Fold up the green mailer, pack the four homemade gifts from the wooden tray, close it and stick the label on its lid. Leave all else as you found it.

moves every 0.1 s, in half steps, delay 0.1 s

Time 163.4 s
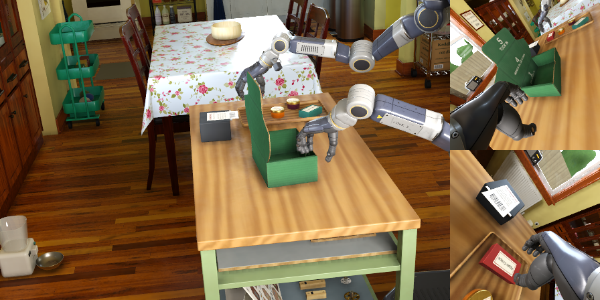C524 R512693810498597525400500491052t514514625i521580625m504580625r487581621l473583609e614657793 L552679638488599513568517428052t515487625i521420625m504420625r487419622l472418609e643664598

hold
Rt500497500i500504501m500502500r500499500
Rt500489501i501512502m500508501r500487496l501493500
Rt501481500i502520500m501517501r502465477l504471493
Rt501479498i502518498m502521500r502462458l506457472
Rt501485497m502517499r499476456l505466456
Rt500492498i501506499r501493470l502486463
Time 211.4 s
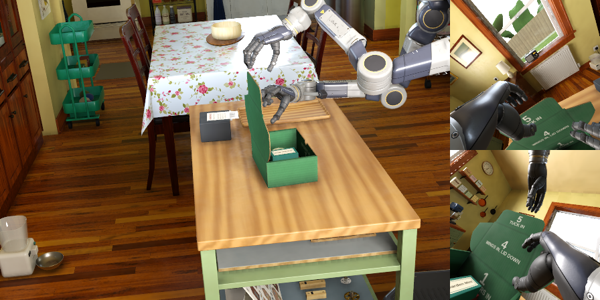C524 R522677719445549432461413469068t515505624i524588625m506588625r490540566l479539560e635684765 L517632701470595495594530515052t515487625i521420625m504420625r487419622l472418609e592627647

R498500501 L482522510
R498502499 L482532510
R498502499 L487536506
R498504499 L499536502
R499508498 L506532500
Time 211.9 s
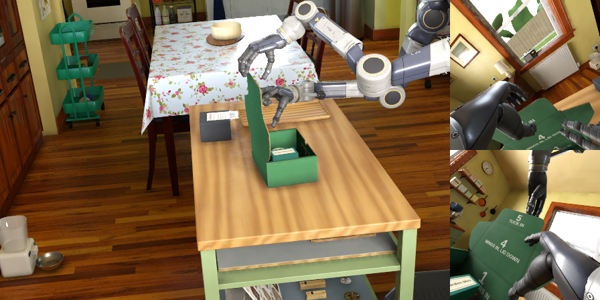C524 R521677719445549432461413469096t515488623i524605624m506606625r490540566l479539560e633683765 L512639703470595495594530515052t515487625i521420625m504420625r487419622l472418609e593630649

R501514498 L510520499
R499520498 L510506499
R499518498 L513500500
R499514498 L517498501501500502500
Rt500495499 L526500503499500504500
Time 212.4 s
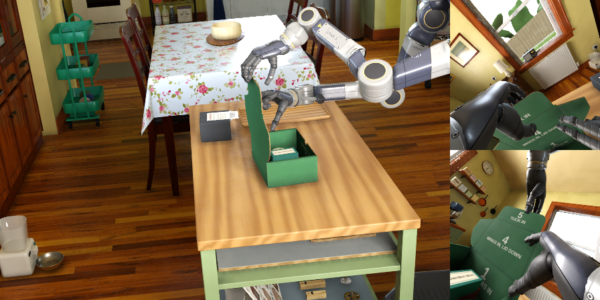C524 R521681719445549432461413470096t516493624i524605624m506606625r490540566l479539560e633683765 L515643704470595495594531515052t515487625i521420625m504420625r487419622l472418609e594633648

R499508498t499493498 L537504504498500507500
Rt499491497 L556512506496500516500e509528481
Rt498490497 L572520510497500524500e513536475
R501508498t498489496 L568532511495500526500
Rt499487496m498502500 L555540509495500525500
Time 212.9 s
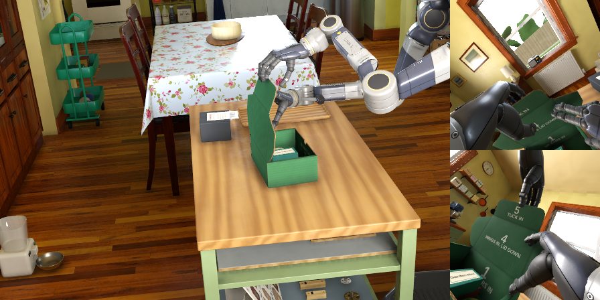C524 R521681719445548432461413469095t514494625i524605624m508604625r490540566l479539560e633683764 L528646706456589493588545514054t515487625i521418625m504418625r487418622l472417609e596640643

Rt500486495m497504500 L541548504496500522500r500502500
Rt501484495m497506500 L530554503496500522500i499505500m500503500
Rt502483494m496507499 L520558502496500520500m500504500
Rt502482494m496508499 L508560500496498520500i499506501e518530490
Rt502481493 L499558498497498518500m500504500
